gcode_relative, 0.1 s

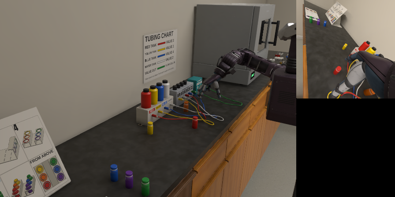R 391 75 169, -12 15 -98, 77 64 0, 81, tips 13 -10 103, 20 89 105, 6 90 105, -9 34 56, -18 32 50. Base. Camera -94 1351 653, 52 -78 -35, -83 -56 1

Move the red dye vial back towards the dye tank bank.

G91 G1 X-4.0 Y-3.0 Z1.8
